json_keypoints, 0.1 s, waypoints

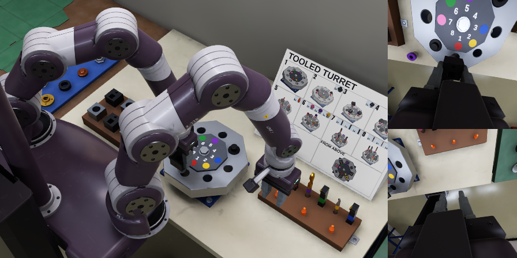R 333 -365 258, -1 0 -100, 1 -100 -1, 31. L 331 -59 155, -1 1 -100, 0 -100 -1, 44. Base. Camera -291 -690 1362, 47 43 -77, 64 -77 -4
{"right": {"points": [333.5, -366.0, 378.1, 332.6, -339.8, 258.3, 332.9, -391.1, 258.0]}, "left": {"points": [332.1, -59.8, 274.9, 331.5, -90.5, 154.6, 331.4, -26.6, 155.2]}, "base": [0.0, 0.0, 0.000]}

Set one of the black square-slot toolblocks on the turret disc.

{"right": {"points": [333.5, -365.4, 378.0, 332.6, -339.4, 258.1, 332.7, -390.7, 258.0]}, "left": {"points": [335.9, -66.2, 276.6, 335.3, -92.8, 156.7, 335.7, -40.5, 156.5]}, "base": [0.0, -0.3, 0.000]}
